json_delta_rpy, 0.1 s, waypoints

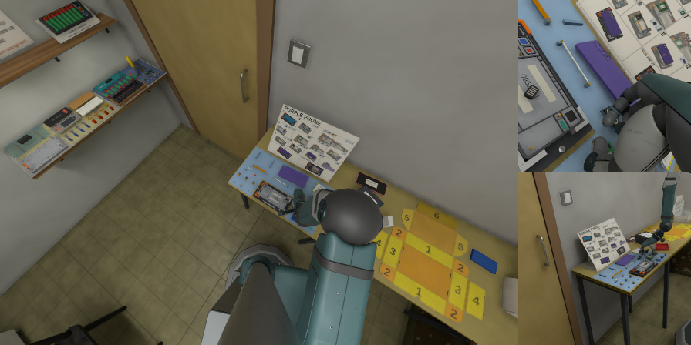R 66 486 39, 0 0 -100, 4 100 0, 9, tips 17 30 107, 18 64 108, 7 44 74. Base. Head 100 66. Camera -72 232 908, -7 40 -91, 98 18 0

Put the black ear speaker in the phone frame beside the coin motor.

{"arm": {"position": {"x": 0.2, "y": -0.1, "z": 0.0}, "rotation": {"roll": 0.0, "pitch": -0.1, "yaw": -0.2}, "index": {"index_x": 0.0, "index_y": 0.0, "index_z": -0.1}, "middle": {"middle_x": 0.0, "middle_y": 0.2, "middle_z": -0.8}}, "base": {"forward": 0.1, "left": 0.0, "turn_left": 1.4}, "head": {"pan": -0.2, "tilt": -0.1}}
